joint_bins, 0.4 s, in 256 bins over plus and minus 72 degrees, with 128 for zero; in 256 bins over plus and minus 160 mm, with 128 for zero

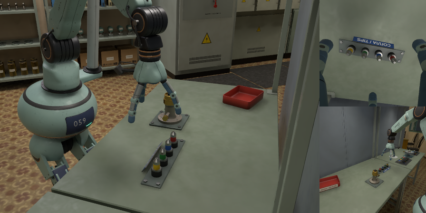R joints 9 21 93 2 58 -99, 494 -74 177, 0 0 -100, 0 100 0, 142, tips 0 -82 147, 71 41 147, -71 41 147. Torso joints 251. Base. Camera 1016 -696 546, -56 72 -41, 79 62 0

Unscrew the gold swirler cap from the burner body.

128 128 128 128 128 128 255 128 128 128 128 128 128 128 128 128 128 119 169 128
